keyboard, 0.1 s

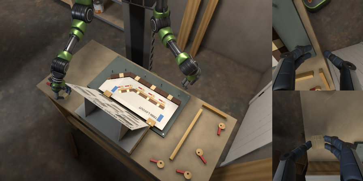R -467 1025 609, 0 100 0, 52 0 86, 28, tips 0 -21 144, 12 23 146, -12 23 146. L 338 1011 675, 0 100 0, 88 0 48, 32, tips 0 25 145, 12 -24 147, -12 -24 147. Base. Camera 1094, -1 85 53, 100 1 0

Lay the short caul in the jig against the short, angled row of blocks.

R> d15 r3 w8 e8 l1 x15 L> d21 f1 w5 q8
